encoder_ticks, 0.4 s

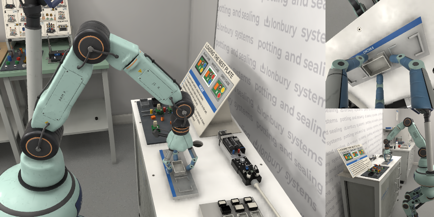R joints 6 16 111 0 45 -35, 415 -51 36, -4 -2 -100, 87 49 -4, 59, tips 0 -39 147, 30 17 146, -34 20 147. Torso joints 200. Base. Camera 185 -920 845, 17 83 -53, 98 -20 0
2116,2229,3307,2045,2560,1646,59,0,-39,147,30,17,146,-34,20,147,200,0,0,2048

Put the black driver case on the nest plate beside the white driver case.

2107,2201,3296,2043,2599,1657,66,0,-40,147,37,22,147,-34,20,147,200,0,0,2048
